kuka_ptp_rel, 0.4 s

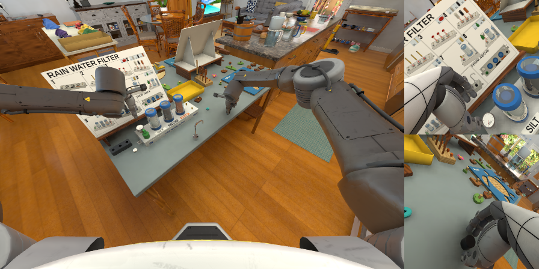R joints 86 33 -106 53 -107 47 -105, 813 -171 22, 0 0 -100, 94 -35 0, 40, tips 14 23 134, 26 79 136, 7 78 135, -11 43 71. L joints 81 76 -92 127 49 -78 109, 620 318 172, 0 0 -100, -87 -50 0, 39, tips 14 -23 134, 26 -78 135, 6 -78 135, -11 -44 71. Torso joints 719. Base. Head 0 50. Camera 134 1 593, 64 0 -77, 0 -100 0

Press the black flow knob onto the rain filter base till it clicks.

R: PTP_REL {A1 -0.08, A2 -0.07, A3 0.04, A4 -0.21, A5 0.07, A6 -0.05, A7 -0.17}
R: GRIP(27.7)
R: SET_thumb({thumb_x 1.1, thumb_y 4.1, thumb_z -0.2})
R: SET_index({index_x 0.0, index_y -7.0, index_z -1.0})
R: SET_middle({middle_x 0.0, middle_y -6.7, middle_z 0.0})
L: GRIP(38.8)
